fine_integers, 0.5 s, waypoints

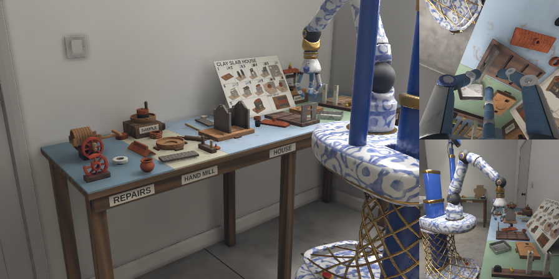R 465 -9 137, 0 -1 -100, 95 31 0, 36, tips 0 -26 147, 22 13 147, -22 13 147. Base. Camera -962 900 442, 91 -29 -29, -31 -95 -3
46466,-944,13687,18415,25349,-57,3560,0,-2551,14694,2240,1292,14698,-2246,1316,14694,0,0,0

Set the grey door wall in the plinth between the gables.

46040,-814,9216,18434,25498,-42,3566,0,-2553,14690,2253,1290,14693,-2260,1314,14689,1,-1,0
